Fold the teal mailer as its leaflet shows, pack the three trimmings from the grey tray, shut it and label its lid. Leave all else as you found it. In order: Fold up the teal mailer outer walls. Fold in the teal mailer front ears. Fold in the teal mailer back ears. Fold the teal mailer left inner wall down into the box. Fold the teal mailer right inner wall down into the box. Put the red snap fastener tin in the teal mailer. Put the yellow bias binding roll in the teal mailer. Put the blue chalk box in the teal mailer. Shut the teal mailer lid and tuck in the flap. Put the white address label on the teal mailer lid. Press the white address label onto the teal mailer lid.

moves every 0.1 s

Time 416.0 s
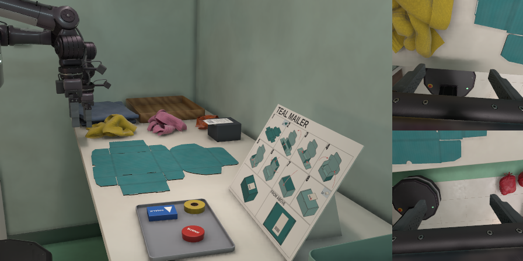C516 R412581549500600500534500406110e342490530 L390614664500600500534500406110e350532724

R498499501 L499499501
R498497501 L499498501
R498493501e503495501 L498494500e501495498
R499488500e503489501 L498488500e501489498
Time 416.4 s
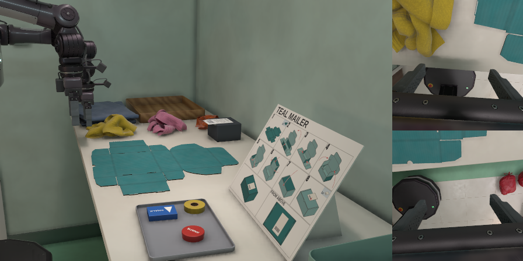C516 R412580549500600500534500406110e342489530 L390612664500600500534500406110e350531724

R498483500e503484501 L499483500e501484498
R498478500e503481501 L498479501e501481498
R498474501e502478501 L498474501e501478499
R498475501e502478501 L499475501e501477498
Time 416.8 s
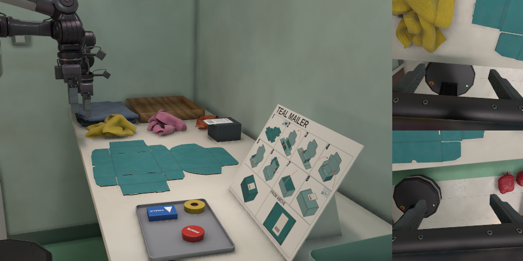C516 R412570549500600500534500406110e342481530 L390602664500600500534500406110e350522724

R498478501e503480501 L499478501e501479498
R499479500e503481501 L499480500e501481498
R499481500e503481501 L499481500e501482498
R498480500e503481501 L499480500e501481498
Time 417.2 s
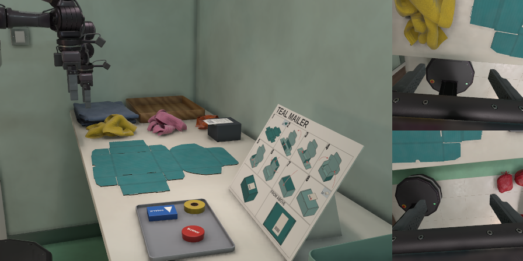C516 R412561549500600500534500406110e342472530 L390593664500600500534500406110e350513724

R498480501e503482500 L498481501e501481498
R498479501e503481501 L498480501e501481498
R498480501e503481501 L498480501e501482498
R498481501e503482501 L498481501e501482498
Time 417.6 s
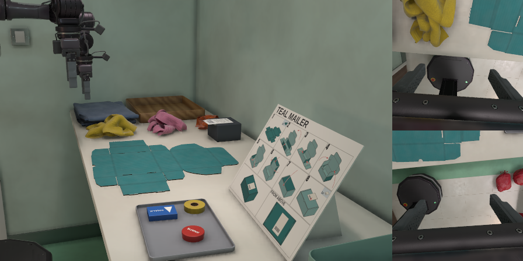C516 R412552549500600500534500406110e342463530 L390584664500600500534500406110e350505724

R498482500e503483500 L499482501e501482498
R498481500e503482500 L499481501e501482498
R498480501e503480501 L498480500e501481498
R498479501e503480501 L498479500e501480498
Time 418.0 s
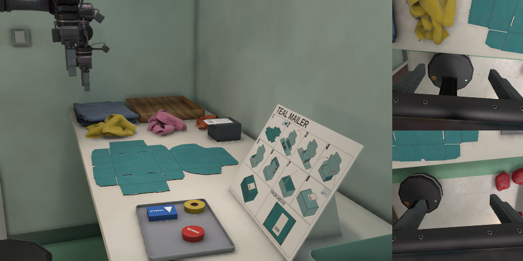C516 R412544549500600500534500406110e342455530 L390576664500600500534500406110e350496724

R498478501e503480501 L499479501e501480498
R498479501e504481501 L499481501e501481498
R498480500e504481501 L498481501e501481498
R498481500e504481500 L498481500e501481498
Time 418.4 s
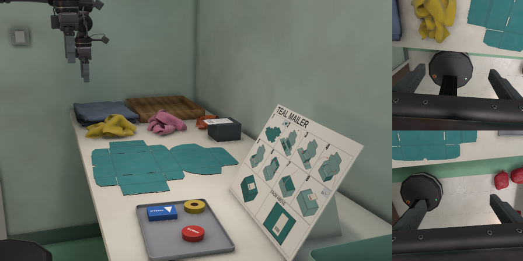C516 R412535549500600500534500406110e342446530 L390568665500600500534500406110e350487724

R498484501e505482500 L499484500e501482497
R498489501e505487500 L499489501e501487497
L498495501
L498498501
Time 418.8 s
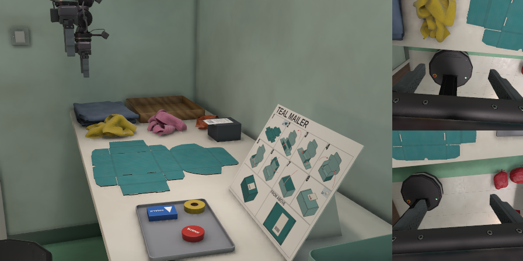C516 R412532549500600500534500406110e342440530 L390564664500600500534500406110e350482724

R498498501
hold
hold
hold
B500498501
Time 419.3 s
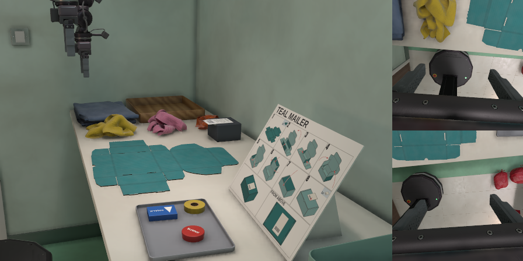C516 R412532549500600500534500406110e342440530 L390564664500600500534500406110e350482724

B501494502
B503488504
B505483505
B506478507
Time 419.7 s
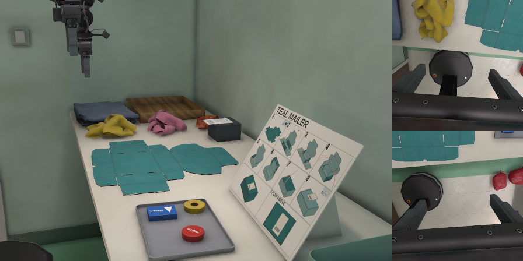C516 R415531547500600500535500406110e346440526 L392564662500600500535500406110e352482720

B506473508
B507468510
B509464511
B510461512
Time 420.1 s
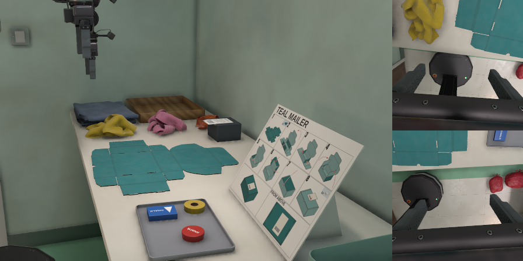C516 R426532539500600500538500407110e357440517 L400564653500600500538500407110e357482710

B511458513
B512454514
B512451515
B512449516
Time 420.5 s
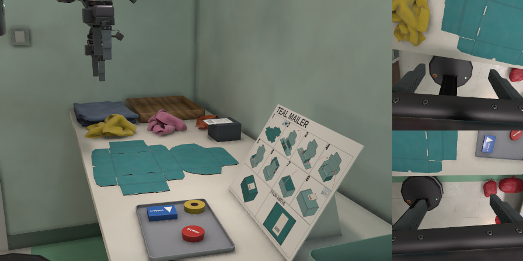C516 R442532528500600500542500409110e374440503 L411564641500600500542500409110e366482697

B513448517
B514446517
B514445517
B514445517
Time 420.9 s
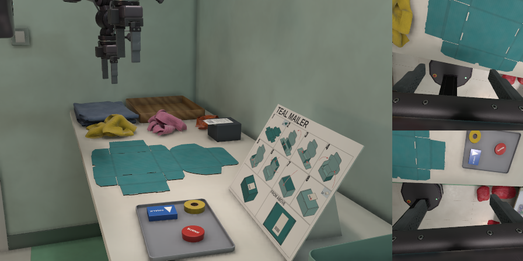C516 R461531516500600500546500411110e395440487 L424564627500600500546500411110e376482681

B514446517
B514446517
B513447517
B513448517
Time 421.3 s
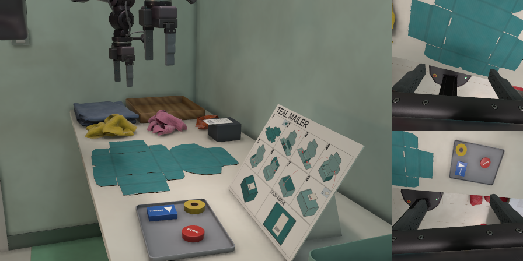C516 R482532506500600500551500414110e417440473 L439564615500600500551500414110e388482665

B512451515
B512454514
B511457514
B510460513
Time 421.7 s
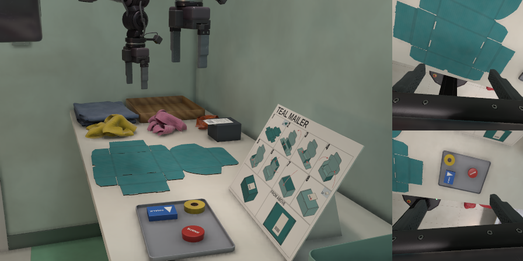C516 R500532497499600500555501416110e436440462 L452564604500600500555500416110e398482653

B509464511
B508468510
B507472509
B505477507
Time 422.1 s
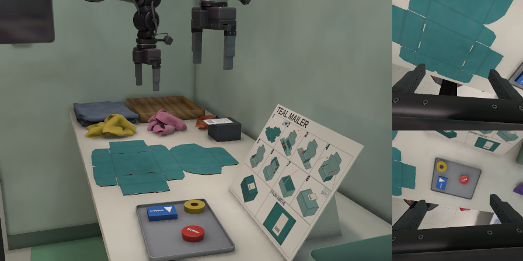C516 R513532492499600500557501418110e450440454 L461564597500600500558500418110e406482644

B504482505
B503487504
B502492503
hold
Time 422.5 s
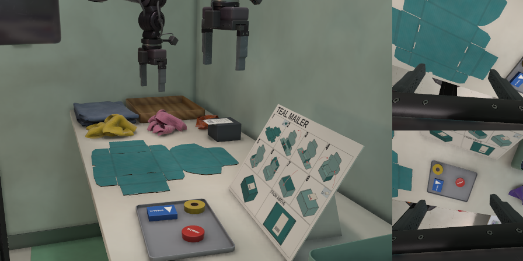C516 R518532489499600500559501419110e456440451 L465564594500600500559500419110e410482640

hold
L496502503500500500495
L486516517e490503512
L475531532499500499500e475509528
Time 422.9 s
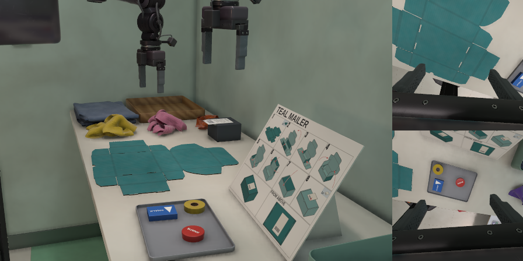C516 R517531490500600500559500419110e456441451 L463567597500600500559500419110e408483643

L470536539
L469538540498500499500
L469538539
L469537539499500499500
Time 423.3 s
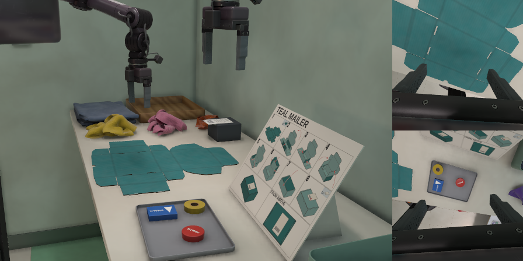C516 R518531490500600500559500419110e456440451 L450584614501600498559498419105e392490656

L469537538499500498500e466511519
L471539536
L479546528499500499500
L486549519
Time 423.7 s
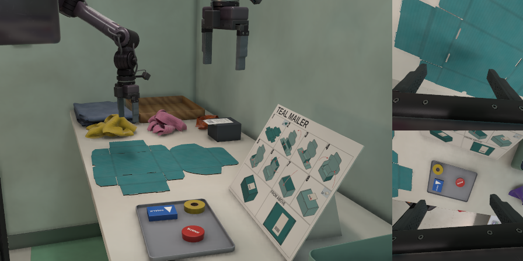C516 R518531489500600500559500419110e456440451 L438602629503600496559495419105e378496661

L492531509
L497509502
hold
hold
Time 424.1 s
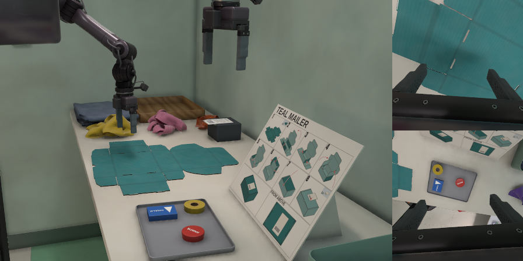C516 R518532489499600500559500419110e456440451 L436611631503600496559495419105e377500661

L499499500
hold
hold
R498502499500501500500
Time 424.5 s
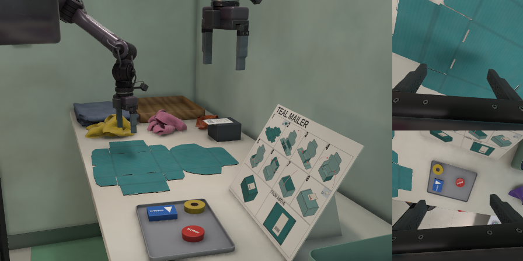C516 R518532490500600500559500419110e456440451 L436611631503600496559495419105e377500661

R497506498501503500500
R497512497502504501500
R496517496503505501500e505516493
R495522496503507501500e505522490
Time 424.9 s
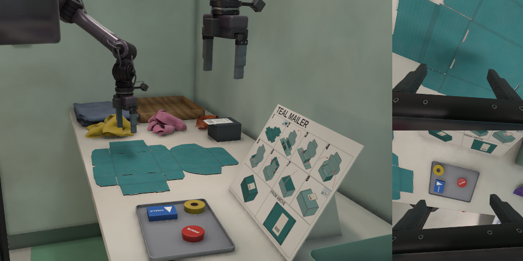C516 R517537488498600503554503416110e457445449 L436610631503600496559495419105e378500660

R493528498503508502500e506526490
R491534500504509503500e507530491
R489538505504510504500e507535491
R486542510504509504500e509539494
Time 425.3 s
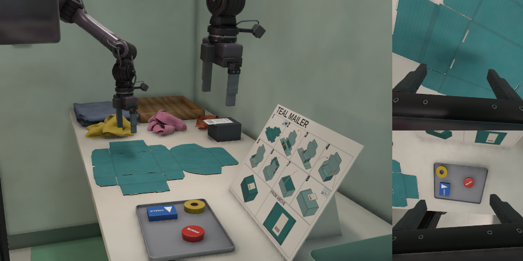C516 R514552489494599509541511409110e459457444 L436611631503600496559495419105e378500660

R483546516503508505500e510542496
R481549523503508506500e512547499
R477551530503507506500e513550504
R474549538502505506500e512550508
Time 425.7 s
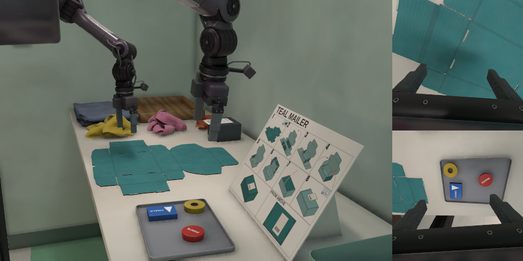C516 R506574498486598515529518406110e463476444 L436610631503600496559495419105e377500661

R472547544502503506500e514550515
R470544551501501505500e517546522
R467541555500500505500e517545528
R467535557500498503500e516542532
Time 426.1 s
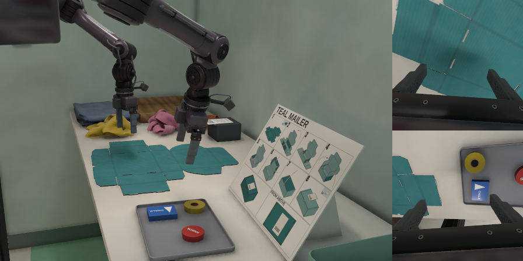C516 R493594520478596516524522405110e470496453 L436611631503600496559495419105e377500660

R465530557499496502500e516537537
R465524557498494501500e517531542
R466519555498493499500e516526545
R468515552498493497500e514521545
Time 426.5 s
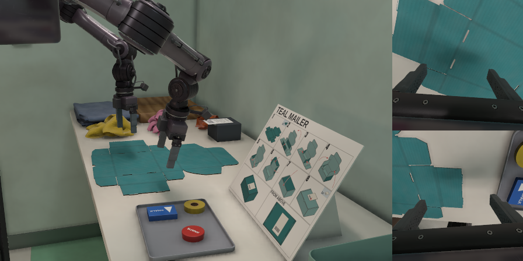C516 R477606544475596512532520407110e476510471 L436610631503600496559495419105e378500660

R470511547498492495500e512517545
R473507542498491494500e510512545
R476505538498492494500e508508544
R480503533499493493500e506504541
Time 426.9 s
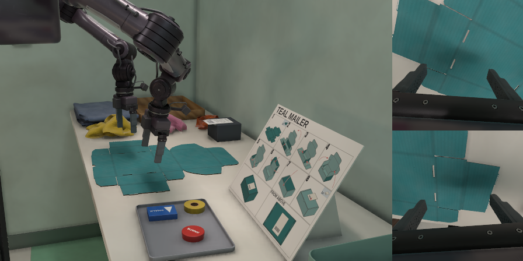C516 R465610563482598506545514412110e480516490 L436610631503600496559495419105e377500661

R484502528499493493500e505502537
R487500524499493493500e503500533
R489499520500494493500e502499528
R492499515500495494500e501498523
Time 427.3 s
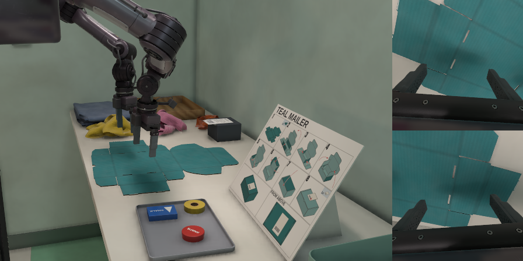C516 R459611575492600504555507417110e481516504 L436611631503600496559495419105e377500660

R494499510500496496500e501498518
R496499507500498497500e501498513
R497499503500499498500
R499499501
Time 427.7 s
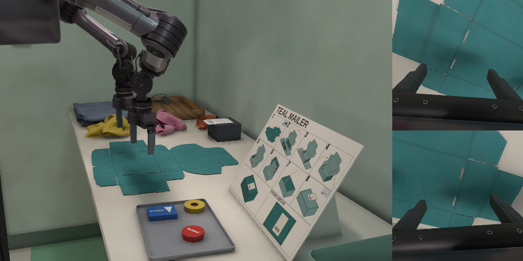C516 R457611578497600503558504419110e481515510 L436611631503600496559495419105e377500661

hold
hold
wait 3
R499499498
hold
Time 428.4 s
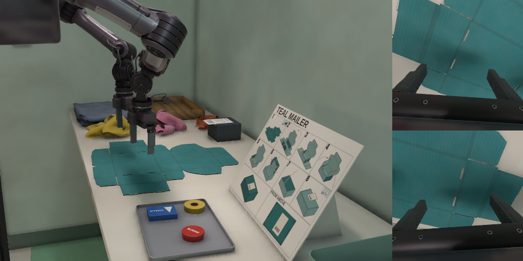C516 R457611578497600503558504419110e481515510 L436611631503600496559495419105e377500661

hold
R499502499500500500495 L499502499
R499518499 L499519499e507508494
R499536499 L499536499e511517488
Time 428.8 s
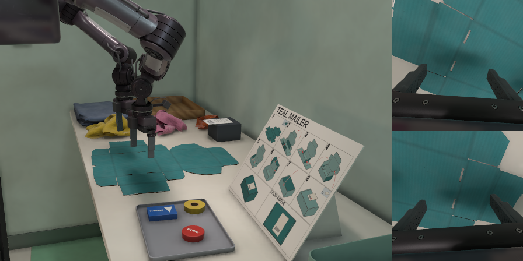C516 R457616578497600503558504419108e481517510 L436616631503600496559495419105e379501660

R499544499 L499543499e511523485
R499542499 L499542499e510524483
R499531499 L498531499e508518486
R500518499 L499518499
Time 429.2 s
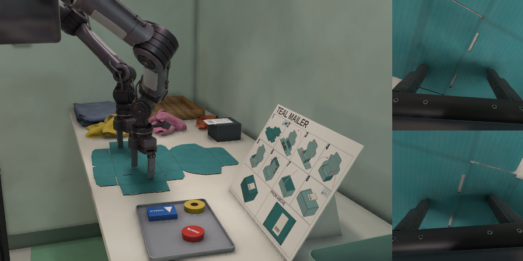C516 R457633578497600503558504419105e476523513 L436632631503600496559495419105e383511653

R502508499 L499508497
R505504498501500500500 L497504495
R514504496 L495504487
R524504495 L493504478
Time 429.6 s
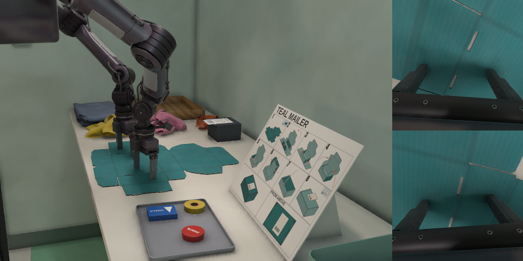C516 R460633578498600502558503419105e475523514 L435633629503600498558497419105e384512652

R530504494 L491503471
R533504494 L491503467
R532503495 L493503466
R529503496 L493503467
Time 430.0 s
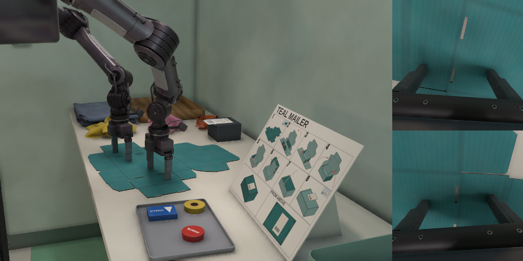C516 R473633577498600502558503419105e477521513 L433633617502600499558498419105e384514650

R522504497 L495503474
R514503498 L497502483e501502498
R508498498 L498497490
R502491496 L496490494
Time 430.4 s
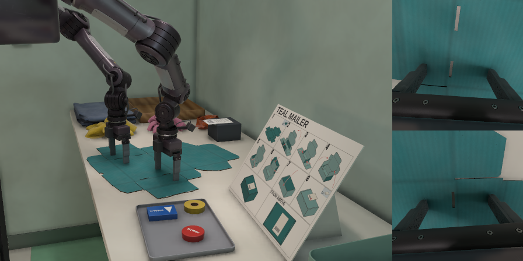C516 R478632576498600502558503419105e478520513 L432632611502600497558497419105e385515649

R488482488e509490481 L486479497
R476476476 L473470497
R469475470 L467467496
R469475470 L467468496e481482517
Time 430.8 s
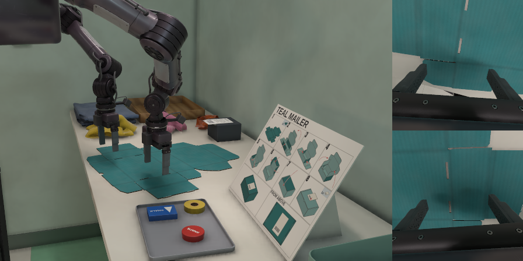C516 R468622566498600504558505419105e482516501 L421619610503600496559495419105e377510657

R472476471 L469469496
R473477471 L472471497
R473478472 L483483499
R474479474e500489479 L494495499
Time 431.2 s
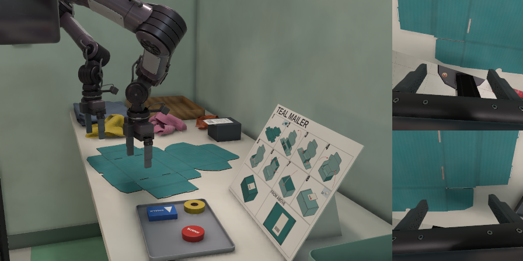C516 R457612553497600504558505419105e482512487 L412610609503600496559495419105e368504662

R484487483
R495496494
hold
hold
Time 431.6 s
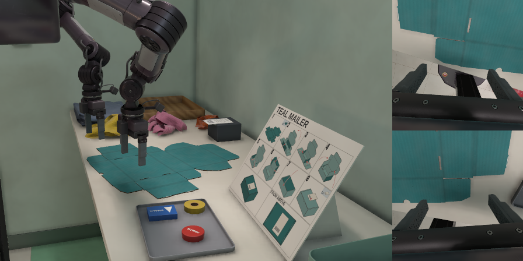C516 R454610550497600504558505419105e482509484 L412610608503600496559495419105e369504662

L499499500
hold
R502504505 L506505502
R510514515 L518515507
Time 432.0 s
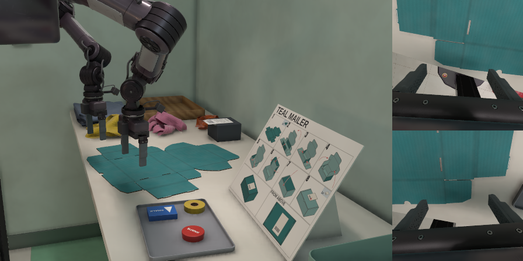C516 R455612552497600504559505419105e482510485 L414612609503600496559495419105e369504662

R516521523 L527521511
R518523526 L530523513e520508489
R517523525 L529523512e521508488
R516522524 L528522511e520510486
